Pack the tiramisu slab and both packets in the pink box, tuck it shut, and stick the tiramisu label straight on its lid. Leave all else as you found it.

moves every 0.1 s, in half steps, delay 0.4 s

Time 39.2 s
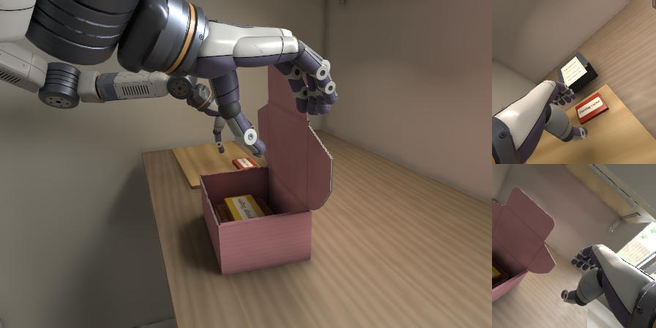C519 R509515348540588525575453547060t515509624i521584626m504584625r488585622l473587609e418473263 L490564496511599503405512470066t515493624i521413626m504413625r487412622l473413609e379519494

L520542501t500498500i500501500m500501500r500502500
L520542503500500504500t500495500i500503500m500502500
L518536505497500508500t500502500i500501500m500501500
L514528503495500512500
L510518503497500512500
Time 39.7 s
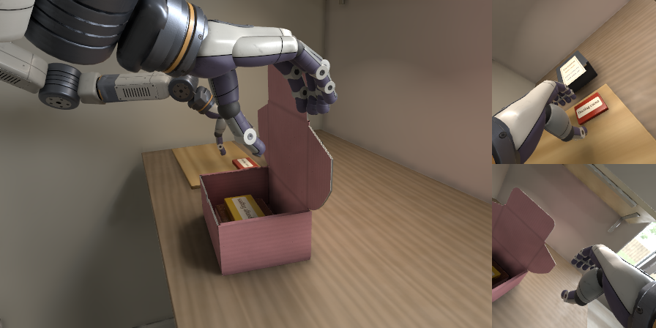C519 R509515348540588525575453547060t515509624i521584626m504584625r488585622l473587609e418473263 L492567496511599504405512470062t515491624i521414626m504414625r488414622l473413609e380519493

L504514500497500510500
hold
hold
Lt500501500
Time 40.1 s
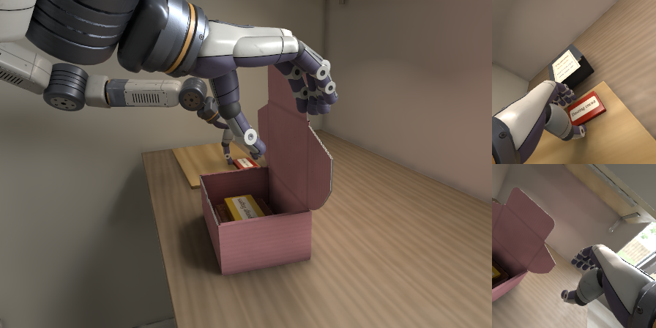C519 R509515348540588525575453547060t515509624i521584626m504584625r488585622l473587609e418473263 L495574497506600502405506470060t515490624i521416626m504415625r488415622l473413609e386519488

Lt500495500i500505500m500505500r500505500l500505500
hold
Li500505500m500505500r500505500l499504500
Lt500496500i500505500m500505500r500505500l499504500
Lt500496500i500505500m500505500r500505500l500504500
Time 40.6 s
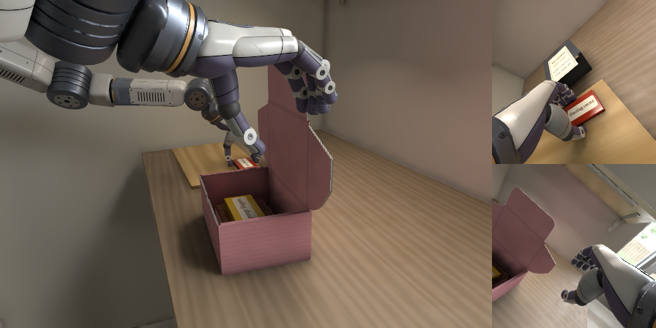C519 R509515348540588525575453547060t515509624i521584626m504584625r488585622l473587609e418473263 L495576497502600500405502470060t515490624i521416626m504415625r488415622l473413609e389518486

Lt500501500i500500499m500505500r500505500l500504500
Lt500497500i500501500m500500499r500505500l500505500
Lt500493500i500503500r500501500
hold
